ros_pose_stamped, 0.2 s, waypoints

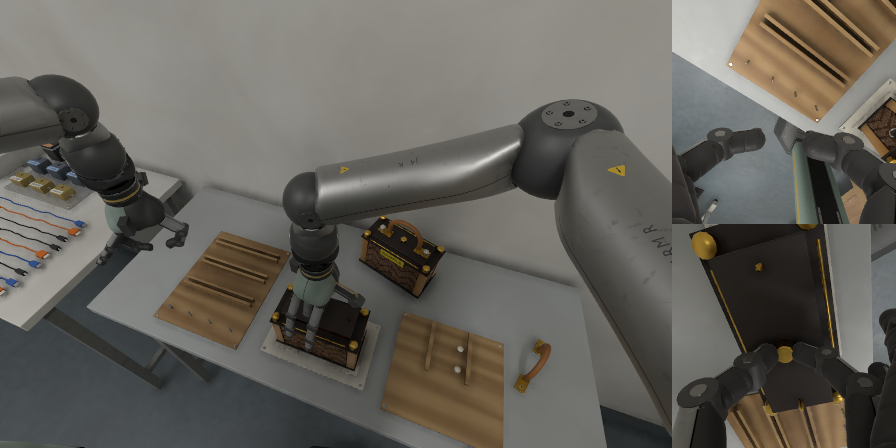R 428 69 164, 0 0 -100, -91 42 0, 9, tips 0 -13 144, 23 78 145, 0 13 146, -23 77 145. L 484 403 252, 0 0 -100, 27 -96 0, 25, tips 0 22 129, 23 -98 133, 0 -21 131, -23 -103 129. Base. Camera 134 11 760, 66 6 -75, 9 -100 0
right_pose: {position: {x: 0.4279, y: 0.0693, z: 0.1637}, orientation: {x: 0.537, y: -0.844, z: 0.001, w: 0.001}}
right_gripper: {position: 0.0091}
right_thumb: {thumb_x: 0.0000, thumb_y: -0.0134, thumb_z: 0.1444}
right_index: {index_x: 0.0230, index_y: 0.0783, index_z: 0.1452}
right_middle: {middle_x: 0.0000, middle_y: 0.0134, middle_z: 0.1462}
right_ring: {ring_x: -0.0230, ring_y: 0.0771, ring_z: 0.1448}
left_pose: {position: {x: 0.4840, y: 0.4027, z: 0.2522}, orientation: {x: 0.991, y: 0.134, z: 0.001, w: 0.000}}
left_gripper: {position: 0.0255}
left_thumb: {thumb_x: 0.0000, thumb_y: 0.0221, thumb_z: 0.1289}
left_index: {index_x: 0.0230, index_y: -0.0979, index_z: 0.1333}
left_middle: {middle_x: 0.0000, middle_y: -0.0210, middle_z: 0.1309}
left_ring: {ring_x: -0.0230, ring_y: -0.1025, ring_z: 0.1293}
base: {forward: 0.0000, left: 0.0000, turn_left: 0.000}

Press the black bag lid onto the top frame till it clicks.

right_pose: {position: {x: 0.4282, y: 0.0680, z: 0.1639}, orientation: {x: 0.537, y: -0.844, z: 0.001, w: 0.001}}
right_gripper: {position: 0.0000}
right_thumb: {thumb_x: 0.0000, thumb_y: 0.0018, thumb_z: 0.1366}
right_index: {index_x: 0.0230, index_y: 0.0782, index_z: 0.1452}
right_middle: {middle_x: 0.0000, middle_y: -0.0123, middle_z: 0.1334}
right_ring: {ring_x: -0.0230, ring_y: 0.0777, ring_z: 0.1445}
left_pose: {position: {x: 0.4840, y: 0.4024, z: 0.2523}, orientation: {x: 0.991, y: 0.134, z: 0.001, w: 0.001}}
left_gripper: {position: 0.0256}
left_thumb: {thumb_x: 0.0000, thumb_y: 0.0220, thumb_z: 0.1289}
left_index: {index_x: 0.0230, index_y: -0.1018, index_z: 0.1294}
left_middle: {middle_x: 0.0000, middle_y: -0.0210, middle_z: 0.1310}
left_ring: {ring_x: -0.0230, ring_y: -0.1022, ring_z: 0.1289}
base: {forward: 0.0000, left: 0.0001, turn_left: 0.000}
